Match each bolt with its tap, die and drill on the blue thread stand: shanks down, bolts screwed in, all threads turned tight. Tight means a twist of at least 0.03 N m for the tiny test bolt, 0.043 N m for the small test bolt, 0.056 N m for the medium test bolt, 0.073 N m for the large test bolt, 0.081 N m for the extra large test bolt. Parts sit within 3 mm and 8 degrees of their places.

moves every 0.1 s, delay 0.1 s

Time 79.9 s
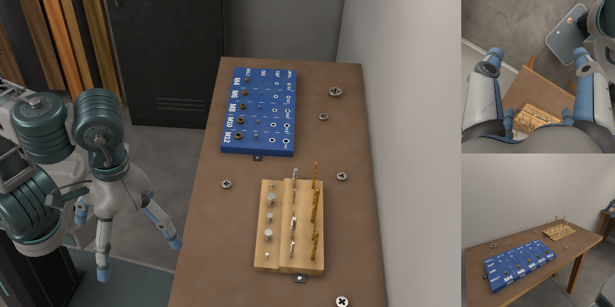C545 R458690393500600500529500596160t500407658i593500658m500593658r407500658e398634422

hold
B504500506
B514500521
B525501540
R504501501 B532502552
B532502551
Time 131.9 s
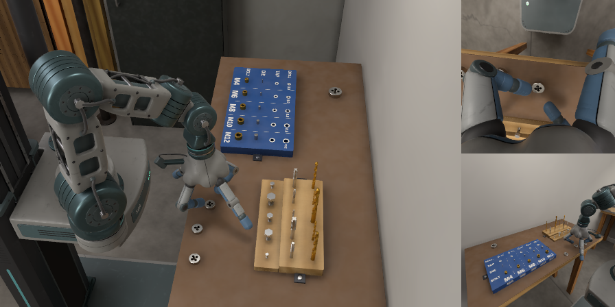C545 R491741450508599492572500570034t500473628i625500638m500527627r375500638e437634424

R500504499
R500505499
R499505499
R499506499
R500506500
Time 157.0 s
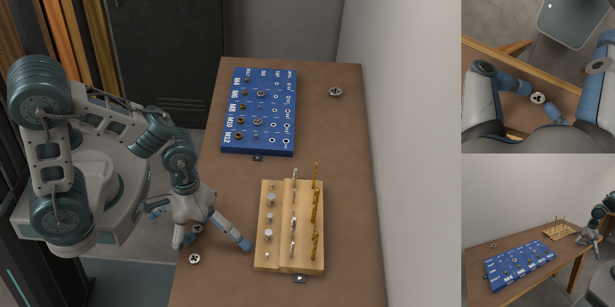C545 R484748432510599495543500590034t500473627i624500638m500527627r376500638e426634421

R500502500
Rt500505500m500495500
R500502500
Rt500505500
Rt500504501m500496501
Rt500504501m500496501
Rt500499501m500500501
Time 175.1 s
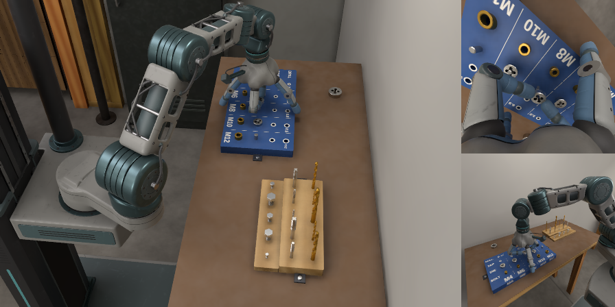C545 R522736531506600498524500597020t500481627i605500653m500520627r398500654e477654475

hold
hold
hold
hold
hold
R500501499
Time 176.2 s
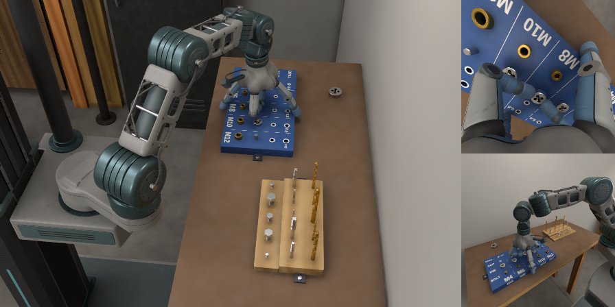C545 R522738531506600499523500597020t500481627i605500652m500520627r397500653e477654475

R500506500
R500506499
R500499500
hold
hold
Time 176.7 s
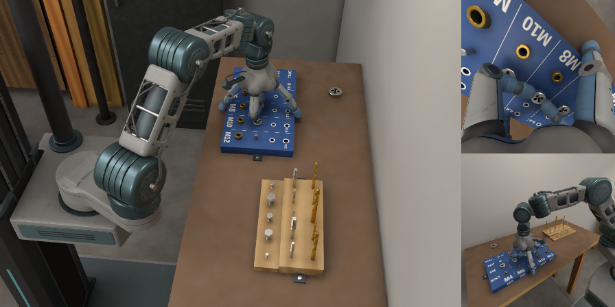C545 R522740531506600499523500597020t500481627i607500651m500520627r394500651e478654476

hold
hold
hold
R500498499
R500496499
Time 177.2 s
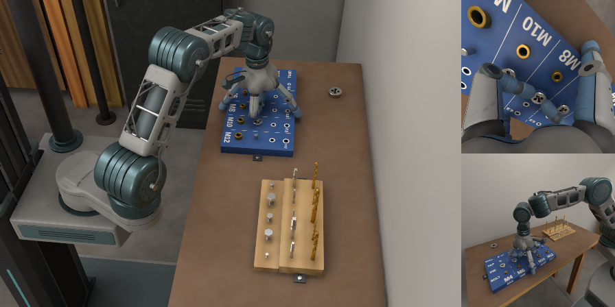C545 R522740531506600499523500597020t500481627i607500651m500520627r394500652e478654476

hold
hold
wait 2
R501499500
hold
R501501500
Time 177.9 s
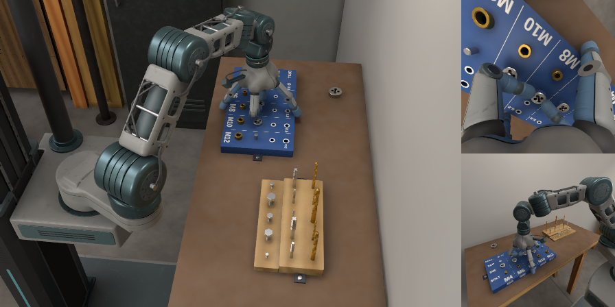C545 R522738531506600499523500597020t500481627i606500652m500520627r396500653e478654475

R501503500t500501499i499500500r501500501
R501505500t500501500i501500499r498500499
R500506500r497500498
R500506499t500502499r498500499
R500505499t500502499r499500499
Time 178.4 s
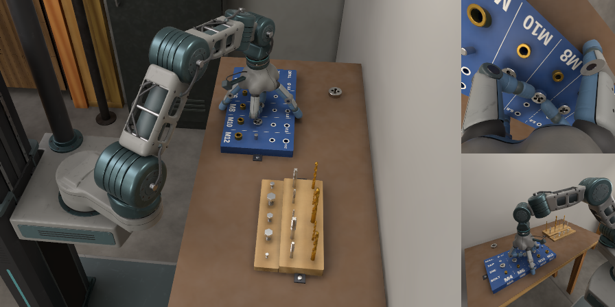C545 R522740531506600499523500597020t500480628i608500650m500520627r393500651e478654476

Rm500498498r499500500
R501499500t500502498m500497498r501500500
Ri497500502r502500501
Ri496500502r503500502
hold
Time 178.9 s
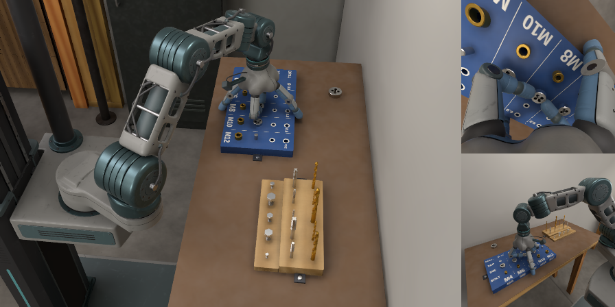C545 R522741531506600499523500597020t500481627i609500650m500520627r393500651e478655476

hold
hold
Rt500501500i498500501m500499499
Rt500500501i500500501m500499500r500500499
Rt500498500i500500501m500502500r500500499
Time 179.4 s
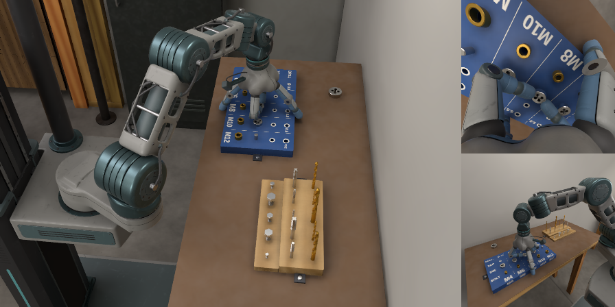C545 R522740531506600499523500597019t500481627i608500650m500520627r393500651e478655476

R500501499t500496500i499500500m500504500r499500500
R500501499t500495500i498500501m500505500r500500501
hold
Rt500498500i499500501m500502500r501500500
Rr499500499
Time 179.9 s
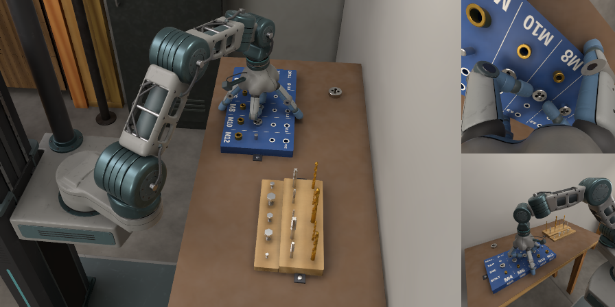C545 R522740531506600499524500597030t500476627i610500649m500525627r392500651e478655476

Ri499500500
Ri500500499r501500500
Ri499500500
Ri498500501
hold
R500496500
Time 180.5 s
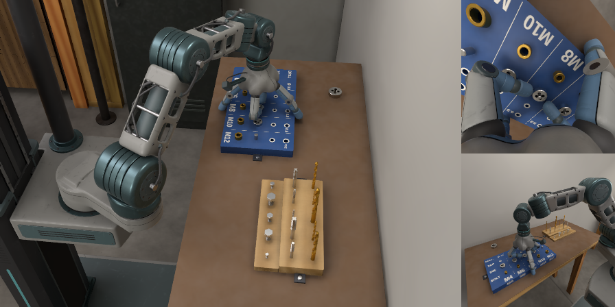C545 R522741531506600499524500597030t500475627i609500649m500525627r393500651e478655476

R500488500r501500501
R500479500500500501500r500500501
R500470500500500502500i506500496r493500496
R501467500500500503500t500499500i509500494r488500491
R501469500501500503500i510500494r487500490
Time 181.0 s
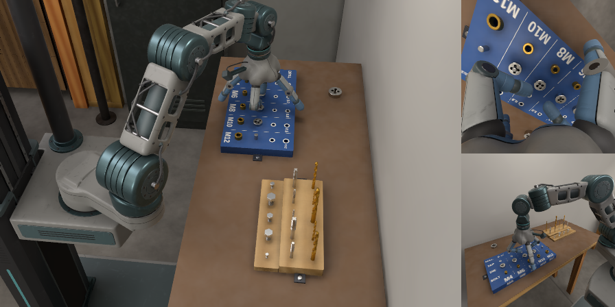C545 R522730531504600499523500597030t500475627i611500648m500525627r390500649e478652474

R500480500501500503500i508500494r490500492
R500496500i508500494r493500494
R500506500500500502500m500501500
R500506500
Ri502500498
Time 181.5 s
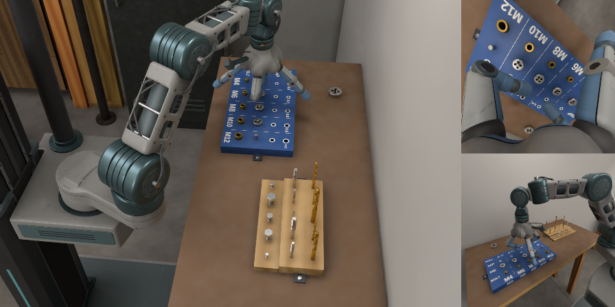C545 R522725531500600500523500597032t500475627i623500639m500525627r377500639e479651473

Rr499500499
hold
Rt500498503i499500500m500501503r501500500
Rt500487517i493500506m500513517r507500506
Rt500467529i482500513m500538530r518500513
Rt500446526i475500516m500552527r525500516
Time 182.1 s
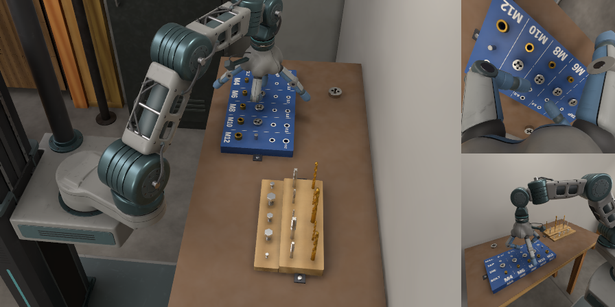C545 R522725531500600500524500597046t500467639i620500641m500532637r380500641e479651473

Rt500448513i476500514m500554514r524500514
Rt500467501
Rt500485498m500519498
Ri497500501
hold
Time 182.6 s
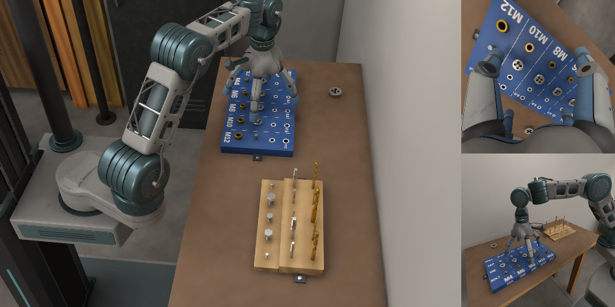C545 R522725531500600500524500597160t500407658i594500657m500592658r406500657e479651473

R500497498500499500500t500511500i489500500m500490500r511500500
R500489495500497500500t500512500i488500500m500488500r512500500
R501482486500494500500t500510500i489500500m500489500r511500500
R502479471500488500500t500510499i489500499m500490499r511500499
R502480460500484500500t500511500i489500500m500489500r511500500
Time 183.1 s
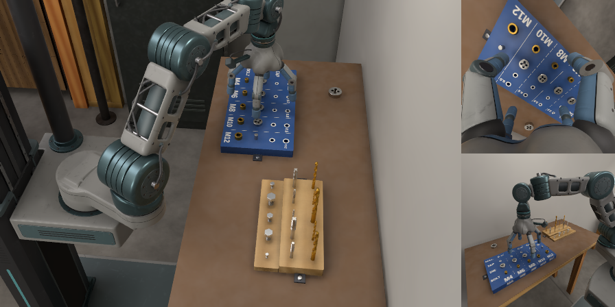C545 R522720527500600500517500599144t500419658i581500658m500581658r419500658e478649471

R501482459500483500500t500510500i489500500m500489500r511500500
R501486462500482500500t500511500i488500500m500489500r512500500
R501489464499482500500t500511500i489500500m500489500r512500500
R501490464499482500500t500511500i489500500m500489500r512500500
R501491466500482500500t500511500i488500500m500489500r512500500
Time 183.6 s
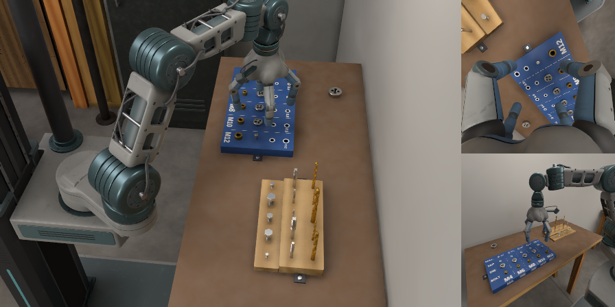C545 R523712506500600500484500599109t500437658i564500658m500565658r436500658e472644456

R502491467500483500500t500511500i488500500m500489500r512500500
R502491467499483500500t500512500i488500500m500488500r512500500
R501492468499482500500t500512500i488500500m500488500r512500500
R501492467500482500500t500513500i488500500m500488500r512500500
R501492466500482500500t500513500i487500500m500487500r512500500
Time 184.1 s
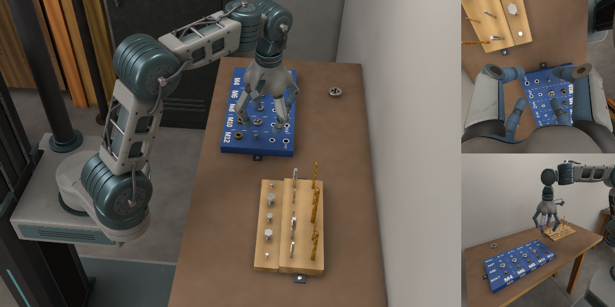C545 R524708488500600500453500588075t500455658i547500658m500548658r453500658e467640446

R501492466499482500500t500513500i487500500m500487500r513500500
R501493466499482500500t500513500i487500500m500487500r513500500
R502493464500482500500t500506500i487500500m500487500r513500500
R502493461500482500500t500506500i494500500m500494500r506500500
R502493457499482500500i495500500m500494500r505500500e491502485
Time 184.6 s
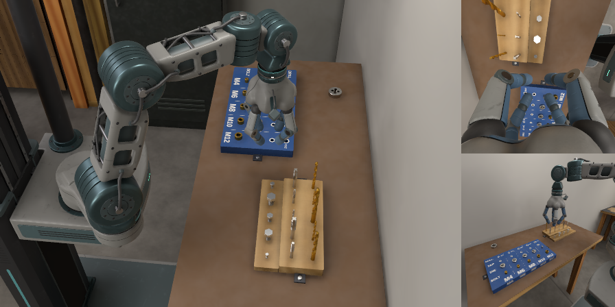C545 R525704469500600501426500568039t500472658i528500658m500530658r472500658e461638437

R501496457499484500500t500507498i493500497m500493497r507500497
R501499460500487500500t500501500i498500500m500497500r502500500
R502504469500491500500m500499500
R501508483500495500500t500498500
R500511494500498500500t500499500
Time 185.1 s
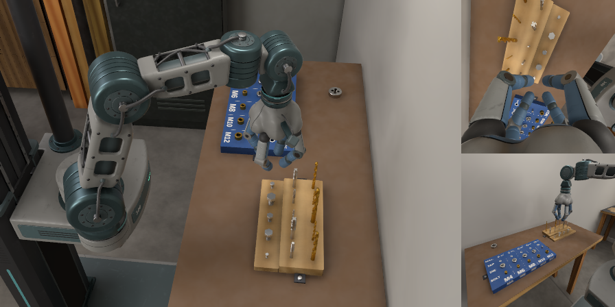C545 R526704450500600500413500549030t500475658i525500658m500525657r475500657e457639429

R500514499
R500518500
R500522500
R500525500
R500525501
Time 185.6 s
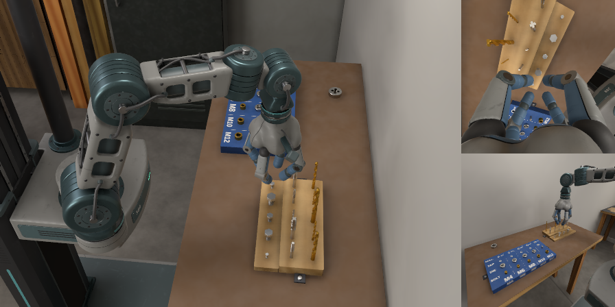C545 R526713449500600500412500548031t500475658i525500658m500525657r475500658e457639429

R500525501
R500525500
R500525499
R499525500
R500523500
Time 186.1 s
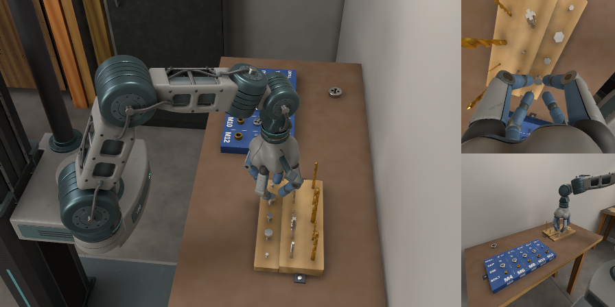C545 R526727449500600500412500548031t500475658i525500658m500525657r475500658e459641429

R500519500
R500512500
R499505500
R500501500
hold
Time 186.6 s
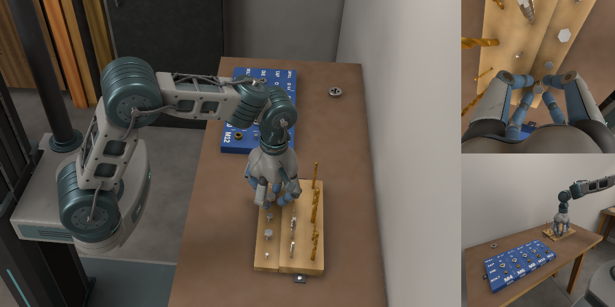C545 R526734449500600500412500548031t500475658i525500658m500525657r475500658e461642430

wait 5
R499499499t500505500i494500500m500495500r506500500
hold
Rt500506500i494500500m500495500r506500500
Rt500506500i494500500m500495500r506500500
Rt500506500i494500500m500495500r506500500
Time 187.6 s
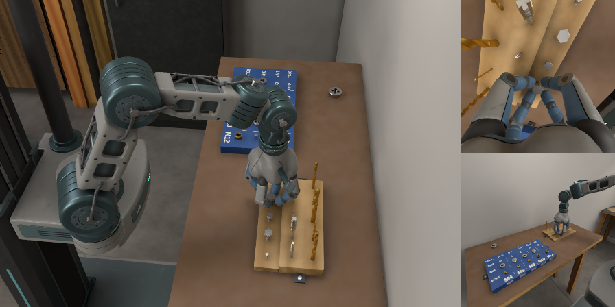C545 R526733449500600500412500548022t500480658i520500658m500521658r480500658e461642430

Rt500501500i494500500m500499500r501500500
Rt500503498i495500497m500495497r505500497
Rt500507496i491500494m500490495r510500494
Rt500509495i489500493m500488494r513500493
Rt500506497i491500495m500491496r510500495
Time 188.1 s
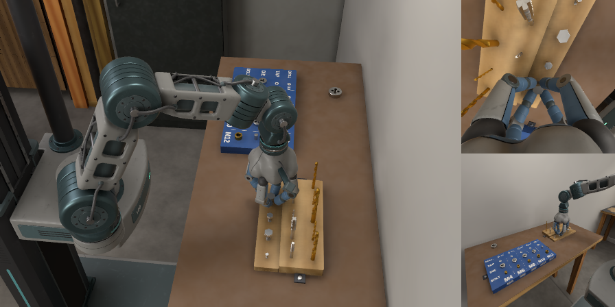C545 R526733449500600500412500548017t500483658i517500658m500519658r483500658e461642430

hold
hold
R500493500t500506497i490500495m500490495
R500485502500499500500r510500495
R497477510500496500500t500507497
R493473521500494500500m500490495r511500495
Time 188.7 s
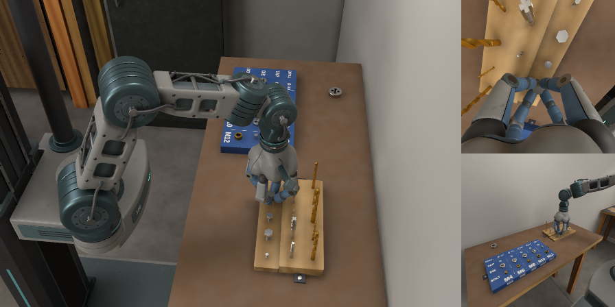C545 R526730449500600500412500547016t500483657i517500657m500518657r483500658e460641430

R488477534499491500500i488500494m500489494r512500494
R485484543499488501500t500508496m500488494r513500494
R484491547500486501500
R484494548500485500500
R483496548500485500500
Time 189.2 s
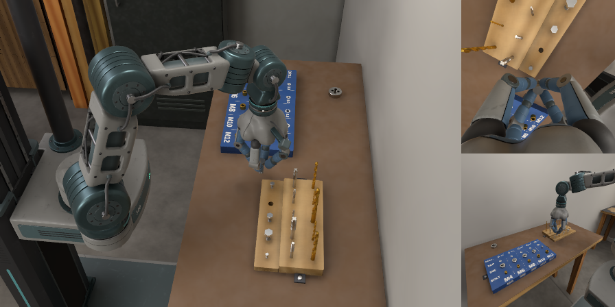C545 R520720467500600500405500530016t500483657i517500657m500518657r483500657e457639434

R483497549501485501500e504504516
R483498548501486501500
R483500546500488500500
R486503542500490500500
R489506535500493500500
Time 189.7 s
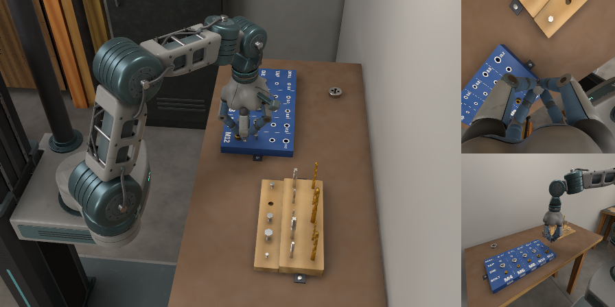C545 R510719492500600500400500505016t500483657i517500657m500518657r483500658e459640444

R493508521501496500500
R497509509
R499506501
R500502499
hold
